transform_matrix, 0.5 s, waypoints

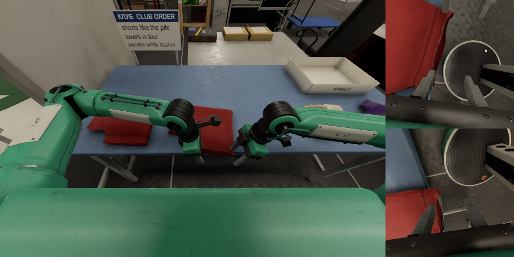R 325 -165 63, -12 35 -93, -99 -3 11, 56. L 333 -31 64, -11 -32 -94, -99 3 10, 56. Base. Head 0 55. Camera 126 -1 526, 57 0 -82, 0 -100 0
right matrix: -0.006 -0.993 -0.117 0.325 -0.938 -0.035 0.345 -0.165 -0.347 0.112 -0.931 0.063; gripper: 0.056
left matrix: 0.005 -0.994 -0.108 0.333 -0.949 0.029 -0.315 -0.031 0.316 0.104 -0.943 0.064; gripper: 0.056
base: 0.000 0.000 0.000
head: -0.002 0.959

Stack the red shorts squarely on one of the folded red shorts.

right matrix: -0.006 -0.993 -0.117 0.346 -0.938 -0.035 0.346 -0.167 -0.347 0.111 -0.931 0.096; gripper: 0.059
left matrix: 0.004 -0.995 -0.104 0.352 -0.950 0.029 -0.312 -0.019 0.313 0.100 -0.944 0.099; gripper: 0.059
